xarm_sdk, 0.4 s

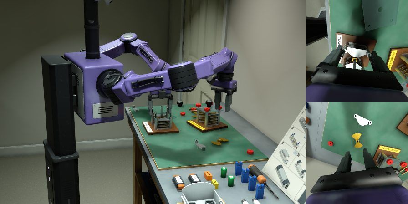R 514 -325 176, 0 0 -100, -41 91 0, 38. L 365 -34 86, 0 0 -100, 97 -24 0, 85. Base. Camera -423 -1548 673, 42 85 -30, 90 -44 2
right.set_servo_cartesian([513.9, -324.5, 176.0, -179.9, -0.1, -155.9])
right.set_gripper_position(346)
left.set_servo_cartesian([365.2, -33.8, 85.9, -179.9, 0.1, 76.4])
left.set_gripper_position(767)
base.move(0.0, 0.0, 0.0)

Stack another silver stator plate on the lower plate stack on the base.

right.set_servo_cartesian([514.0, -324.6, 176.8, -179.9, -0.1, -155.9])
left.set_servo_cartesian([364.5, -33.7, 91.7, -179.8, 0.1, 76.4])
left.set_gripper_position(850)
